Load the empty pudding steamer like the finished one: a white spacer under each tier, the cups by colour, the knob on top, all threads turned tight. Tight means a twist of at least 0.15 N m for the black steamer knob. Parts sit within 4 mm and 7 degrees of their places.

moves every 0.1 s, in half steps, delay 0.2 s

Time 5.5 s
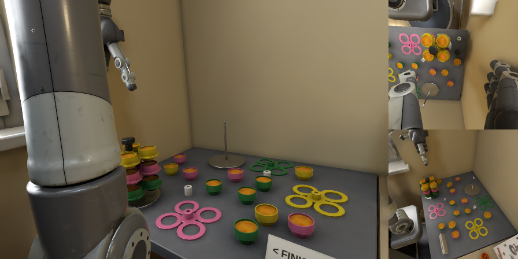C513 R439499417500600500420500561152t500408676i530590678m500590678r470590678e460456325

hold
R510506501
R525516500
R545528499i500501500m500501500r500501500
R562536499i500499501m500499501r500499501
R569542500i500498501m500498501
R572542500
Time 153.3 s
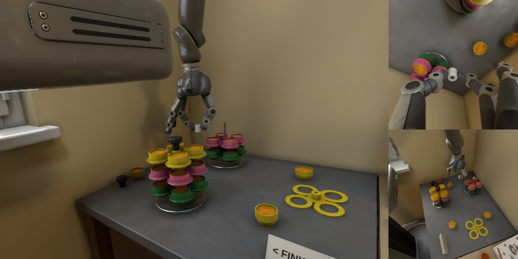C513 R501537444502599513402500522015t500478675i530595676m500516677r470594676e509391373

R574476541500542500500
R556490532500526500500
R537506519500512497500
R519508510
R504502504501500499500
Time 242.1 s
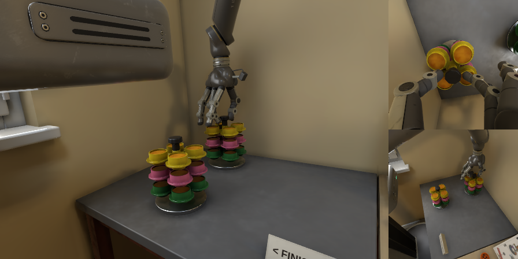C513 R523535457500600500421500438039t500467676i530609669m500530678r470597674e528413374

R500500500501510499500t500506498i500499500m500492498r500500499
R500500500501510499500t500510497i500494504m500486496r500494505
R500500500500512500500t500511497i500492506m500482495
R500498500500522500500i500492506r500492506
R500498500500534500500t500511497i500492505r500492506e500500500
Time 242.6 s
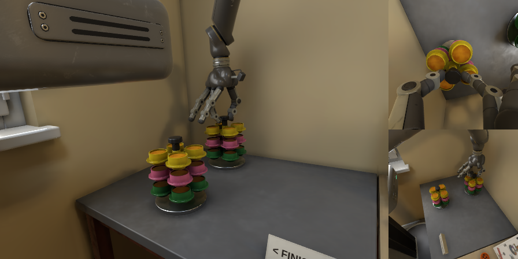C513 R524535457501600500416501446031t500471675i530620661m500526677r470621660e528412374

R500500500500556500500i500492505r500492505
R500500500500578500500i500492505r500492505
R500500500500590500500i500493504r500492505e469476515
R500500500500596500500i500493504r500492505
R500500500501598499500i500493504m500483494r500492505
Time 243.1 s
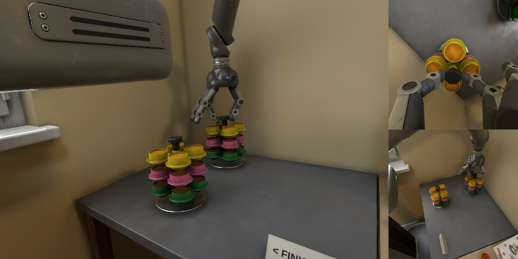C513 R523535457500600500400500497030t500472675i530607670m500525678r470607670e524409376

R501500499501600499500i500494503r500493503
R501500499500602500500i500494503
R500500500500604500500i500495503r500497501
R501500499500604500500r500498501
R501500499500604500500
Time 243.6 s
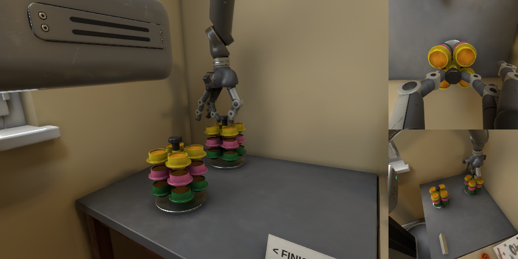C513 R523535457500600500433500574030t500472675i530598674m500525678r470597675e519406379

R501500499500604500500
R501500499500604500500e476490510
R501500499500604500500
R501500499500604500500
R500500497500606500500
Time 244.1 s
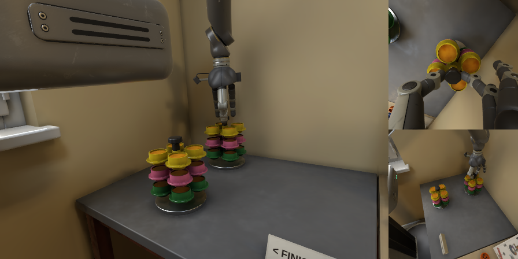C513 R524535457500600500527500596030t500472675i530595676m500525678r470595676e511402382

R500500497500606500500
R500500497500604500500
R499500499500604500500e470496513
R499500499499604499500
R500500497500604500500
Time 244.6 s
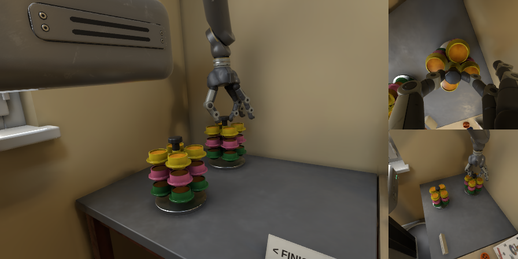C513 R524535457500600500596500528030t500472675i530595676m500525678r470595676e502400386

R499500499500604500500
R499500499500604500500
R499500499500604500500e466500515
R499500499499604499500
R499500499499604499500
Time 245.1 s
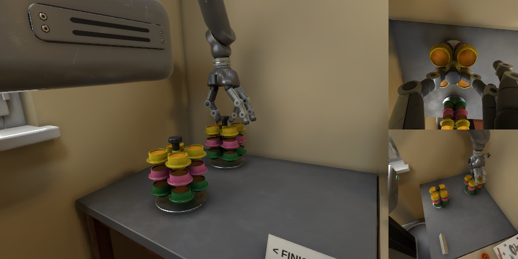C513 R524535457500600500575500433030t500472675i530595676m500525677r470595676e493400390

R499500499501602499500
R500500500501568499500
R500500500500524500500
hold
hold
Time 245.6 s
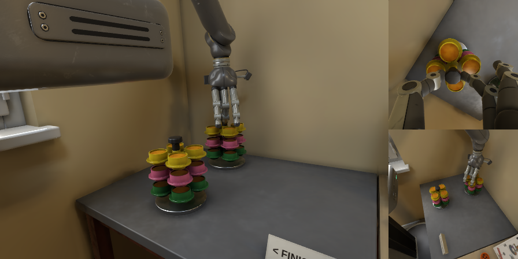C513 R524535457501600500495500400030t500472675i530595676m500525677r470595676e483401394

Rt500493500i500501499m500504500r500501499
R500500500500500500500
Rm500503499r500500499
Rt500494500i500499500m500504500r500499500
Rt500498500m500504500r500498501
